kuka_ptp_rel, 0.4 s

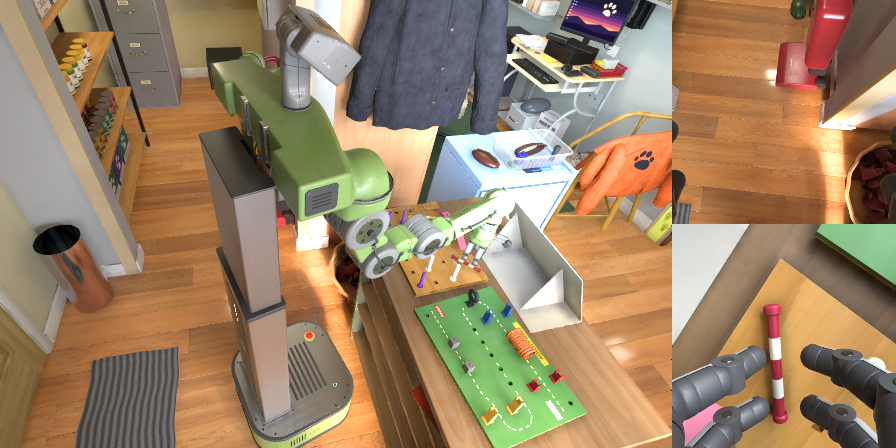R joints -3 23 45 28 139 120 -62, 622 -172 78, -1 -1 -100, -91 -41 1, 21, tips 18 -18 146, 18 18 147, -18 18 147, -18 -18 146. L joints 84 -16 88 65 130 137 -145, 139 679 314, 8 49 -87, 99 -17 0, 126, tips 18 74 147, 18 -74 147, -18 -74 147, -18 74 147. Torso joints 745. Base. Camera -280 -704 1093, 38 61 -70, 88 -47 6

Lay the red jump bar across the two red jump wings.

R: PTP_REL {A1 -0.88, A2 1.09, A3 -4.26, A4 0.48, A5 2.62, A6 -4.60, A7 2.58}
R: GRIP(21.1)
L: PTP_REL {A1 0.09, A2 -0.06, A3 0.04, A4 0.05, A5 0.04, A6 0.04, A7 -0.07}
